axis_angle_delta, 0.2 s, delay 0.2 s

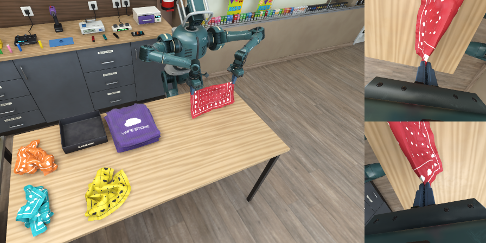R 421 -171 174, 0 -1 -100, 100 0 0, 2. L 421 169 174, 1 0 -100, -100 1 -1, 3. Base. Camera 1435 -786 1102, -61 34 -72, 43 90 6

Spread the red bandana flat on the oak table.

right position: 4.0 -0.2 4.0; rotation: -0.81 -0.58 0.05 0.1; gripper: 0.0
left position: 4.0 0.1 4.0; rotation: 0.44 -0.89 0.10 0.1; gripper: 0.0
base: 0.0 0.0 0.0
